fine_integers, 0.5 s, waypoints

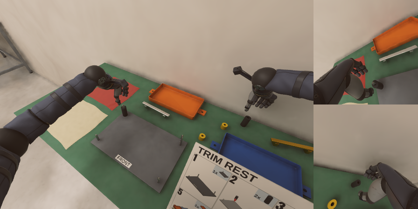R 608 -397 152, 0 0 -100, 60 -80 0, 46, tips 15 19 124, 21 78 125, 4 81 125, -12 82 122, -27 84 109. L 653 203 130, 0 0 -100, -97 26 0, 49, tips 15 -14 124, 20 -78 126, 4 -78 125, -12 -79 122, -27 -79 110. Base. Head 3 45. Camera 132 4 616, 71 4 -71, 5 -100 0
60792,-39710,15190,-29782,-9920,64,4606,1531,1855,12421,2094,7826,12542,408,8096,12519,-1241,8249,12167,-2725,8439,10891,65258,20331,13026,19103,-24884,27,4871,1455,-1439,12449,2046,-7801,12571,416,-7820,12536,-1241,-7850,12174,-2729,-7887,10962,0,0,0,529,7845

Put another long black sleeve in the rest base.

62192,-43046,10614,-30297,-8178,-33,5391,1531,1255,12421,2094,8112,12556,405,8269,12537,-1243,8198,12166,-2717,8406,10895,65269,20426,13508,19086,-24880,17,4896,1460,-1489,12454,2131,-7854,12577,414,-7873,12537,-1237,-7905,12168,-2702,-8056,10884,2,-1,-2,534,7845
